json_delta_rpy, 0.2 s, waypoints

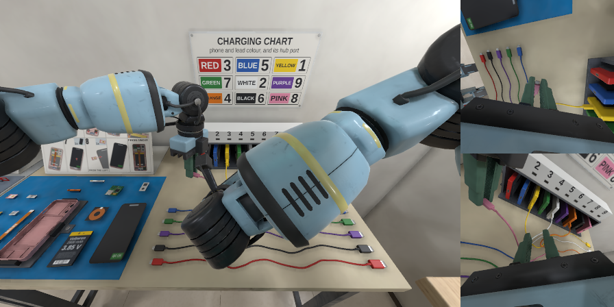R 500 -4 116, 86 -11 -51, 26 -76 60, 24. L 548 115 107, -16 9 -98, 92 -35 -19, 12. Base. Head 0 37. Camera 217 0 427, 80 0 -61, 0 -100 0

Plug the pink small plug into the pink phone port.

{"right": {"position": {"x": -4.5, "y": 8.9, "z": 1.9}, "rotation": {"roll": -7.1, "pitch": -2.9, "yaw": 4.6}}, "left": {"position": {"x": 13.0, "y": -34.1, "z": 6.8}, "rotation": {"roll": 0.9, "pitch": 3.5, "yaw": -8.7}, "grip": 0.00}, "base": {"forward": 0.2, "left": 0.0, "turn_left": 0.0}}
